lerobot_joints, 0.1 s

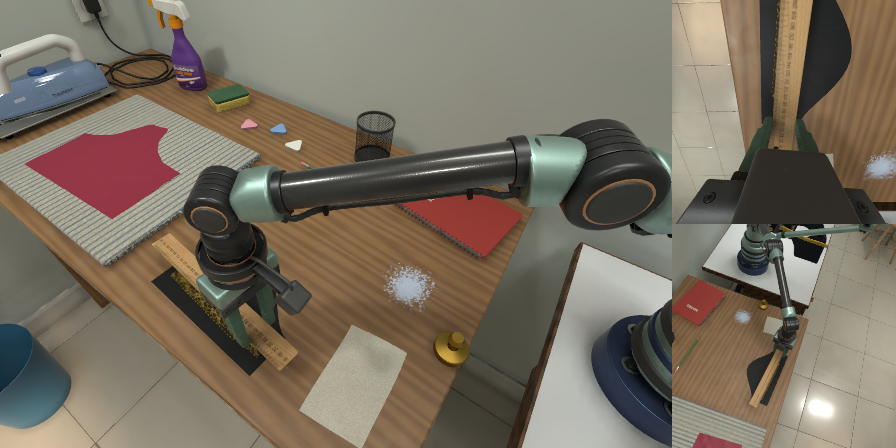R joints -31 67 37 76 38, 501 305 852, 0 0 -100, -11 -99 0, 33. Camera 287 435 1304, 38 -56 -73, -82 -58 2
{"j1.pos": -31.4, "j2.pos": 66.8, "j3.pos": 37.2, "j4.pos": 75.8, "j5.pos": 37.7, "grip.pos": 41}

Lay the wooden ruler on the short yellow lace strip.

{"j1.pos": -31.6, "j2.pos": 70.9, "j3.pos": 34.0, "j4.pos": 74.3, "j5.pos": 37.9, "grip.pos": 29}
